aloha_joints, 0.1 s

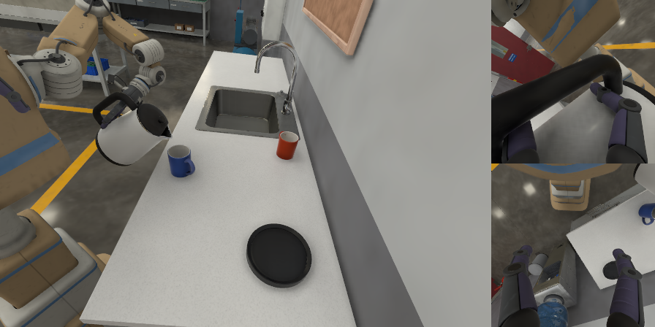R joints 162 -19 -132 59 15 95 156, 279 56 1333, 0 0 -100, 0 100 0, 126, tips 0 -74 146, 0 74 147. L joints 63 137 -88 130 -66 70 45, 41 349 1107, 8 -91 -41, -75 21 -62, 65, tips 0 35 145, 0 -46 147. Torso joints 556. Camera 730 37 1527, -37 67 -64, 83 56 10
[1.094, 2.397, -1.536, 2.267, -1.145, 1.223, 0.783, 0.52, 0.000, 0.035, 0.145, 0.000, -0.046, 0.147, 2.830, -0.338, -2.304, 1.024, 0.267, 1.659, 2.725, 1.00, 0.000, -0.074, 0.146, 0.000, 0.074, 0.147, 0.556]

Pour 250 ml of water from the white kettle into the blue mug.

[1.067, 2.367, -1.479, 2.256, -1.167, 1.247, 0.812, 0.96, 0.000, 0.077, 0.139, 0.000, -0.061, 0.143, 2.830, -0.337, -2.304, 1.025, 0.268, 1.658, 2.724, 1.00, 0.000, -0.074, 0.146, 0.000, 0.074, 0.147, 0.557]
